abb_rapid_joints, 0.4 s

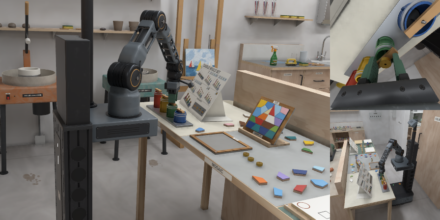R joints -36 37 102 0 41 75, 436 273 958, 0 0 -100, -63 -78 0, 36. Torso joints 583. Base. Camera -442 -1441 1426, 42 87 -27, 90 -42 5
MoveAbsJ [-36.0,36.8,102.1,-0.4,41.1,75.3], vmax, fine, tool0;
g_MoveTo 36.1;
Set_torso [582.9];
Set_base [0.0,0.0,0.0];

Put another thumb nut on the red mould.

MoveAbsJ [-35.4,34.3,102.7,-0.4,43.0,74.7], vmax, fine, tool0;
Set_base [-0.1,0.0,0.0];
